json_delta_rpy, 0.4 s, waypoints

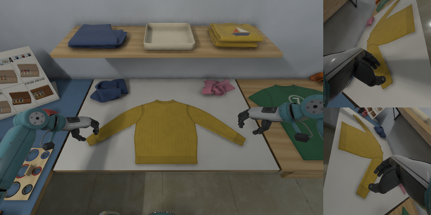R 441 -348 137, 0 0 -100, 65 76 0, 36, tips 15 21 124, 21 72 125, 4 73 125. L 444 312 75, 0 0 -100, -66 75 0, 36, tips 15 -21 124, 21 -72 125, 4 -72 125. Base. Head 0 50. Camera 119 0 644, 65 0 -76, 0 -100 0

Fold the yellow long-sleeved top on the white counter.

{"right": {"position": {"x": -0.7, "y": -27.5, "z": -13.6}, "rotation": {"roll": 0.1, "pitch": -0.1, "yaw": 7.0}, "thumb": {"thumb_x": 0.0, "thumb_y": -0.5, "thumb_z": -0.3}, "index": {"index_x": 0.0, "index_y": -0.6, "index_z": 0.1}, "middle": {"middle_x": 0.0, "middle_y": 0.2, "middle_z": -0.1}}, "left": {"position": {"x": 11.6, "y": 16.1, "z": -18.9}, "rotation": {"roll": -0.1, "pitch": 0.0, "yaw": -6.5}, "grip": 0.38, "thumb": {"thumb_x": 0.3, "thumb_y": -0.1, "thumb_z": 0.1}, "index": {"index_x": 0.0, "index_y": 0.5, "index_z": 0.0}, "middle": {"middle_x": 0.0, "middle_y": -0.2, "middle_z": 0.1}}, "base": {"forward": 0.0, "left": -0.1, "turn_left": 0.0}, "head": {"pan": 0.0, "tilt": -0.1}}
